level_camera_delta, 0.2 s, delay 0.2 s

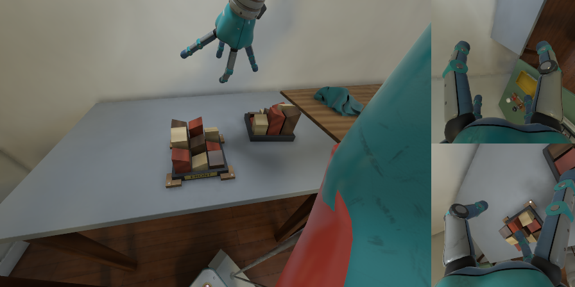R 14 107 414, -29 86 42, 9 46 -88, 69, tips 0 -41 123, 96 0 109, 0 41 123, -96 0 109. L -416 -41 -241, -8 52 85, 92 37 -13, 126, tips 0 73 123, 73 0 123, 0 -73 123, -73 0 123. Base. Head -46 43. Camera 352, 0 68 73, 100 0 0

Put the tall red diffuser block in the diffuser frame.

R503524503501500499501t500500500i499500500m500500500r500500500 L500500500500500500500 B500500500
